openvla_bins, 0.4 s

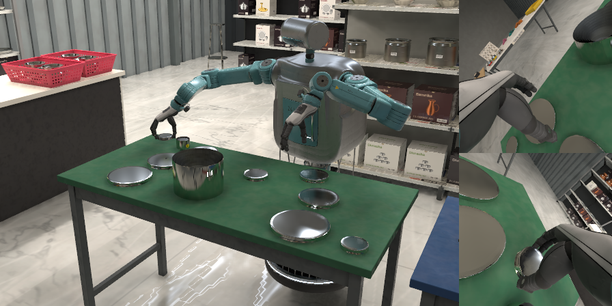R -295 -78 2216, -1 93 36, -100 2 -7, 64, tips 15 5 124, 21 83 125, 4 84 125. L 223 -34 1673, 1 93 36, 74 -24 62, 87, tips 15 4 125, 21 -98 126, 4 -98 125. Base. Camera 803, -1 -93 -36

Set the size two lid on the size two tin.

178 119 161 128 160 141 130 128 128 128 128 128 128 128 128 128 128 128 128 128 128 128 231 128 128 128 128 128 128 128 128 128 128 128 128
